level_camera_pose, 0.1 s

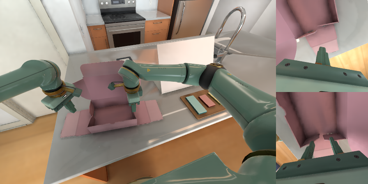R -27 442 324, 0 100 2, -21 -2 98, 51. L -299 409 272, 0 100 1, -39 0 -92, 0. Base. Camera 521, 0 73 68, 100 0 0
R493611331500600502479498598051 L425602318500600501461500408000 B500500500

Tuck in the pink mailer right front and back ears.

R493613331500600501479499598053 L416605318500600501433500425000
